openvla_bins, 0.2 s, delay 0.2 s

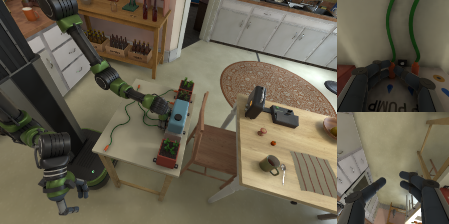R -322 323 575, 19 79 58, 10 -60 80, 29, tips 0 -23 146, 12 22 147, -12 22 147. L -28 88 997, -3 72 69, 35 -64 69, 6, tips 0 10 142, 12 -13 145, -12 -14 145. Base. Camera 877, 12 -62 -77

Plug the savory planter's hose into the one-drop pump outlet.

128 128 128 128 128 128 58 128 128 128 128 128 128 128 128 128 123 127 129 128 128 128 0 128 128 128 128 128 128 128 128 128 128 128 128
